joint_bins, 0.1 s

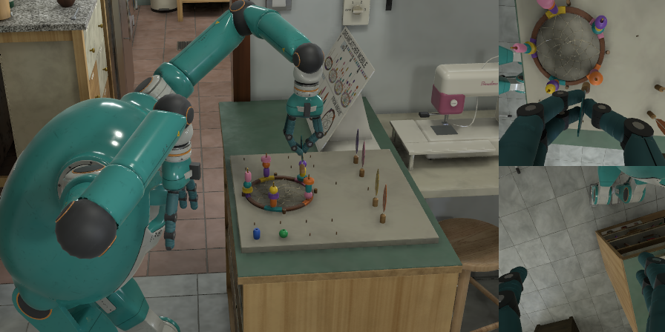R joints 123 98 -50 142 136 -101 -10, 262 -238 1054, 0 0 -100, 0 100 0, 126, tips 0 -75 146, 12 74 147, -12 74 147. L joints 151 76 -110 108 -58 84 69, 458 203 1016, -4 -2 -100, 97 26 -4, 0, tips 0 8 144, 12 -5 145, -12 -4 146. Torso joints 391. Base. Camera 610 -1412 1826, -15 87 -47, 99 17 -1

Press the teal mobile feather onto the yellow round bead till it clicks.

128 128 128 128 128 128 128 255 128 128 128 128 128 128 128 128 128 130 128 131 139 130 125 138 0 128 128 128 128 128 128 128 128 128 128 128 128 128
